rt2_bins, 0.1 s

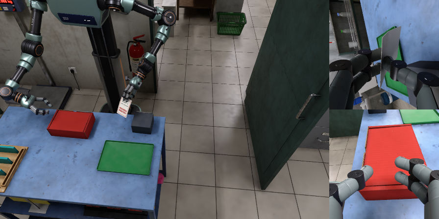R 530 -122 150, -8 88 -47, 100 9 -1, 29, tips 0 -24 145, 12 23 147, -12 22 146. L 398 342 186, 81 -33 -49, -45 21 -87, 0, tips 0 5 143, 12 -6 146, -12 -6 146. Base. Camera 1300 788 1248, -63 -15 -77, -21 98 -2

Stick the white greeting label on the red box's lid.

0 128 128 128 128 128 128 195 128 128 128 128 128 128 128 128 128 134 118 128 129 128 117 255 128 128 128 128 128 128 128 128 128 128 128 128
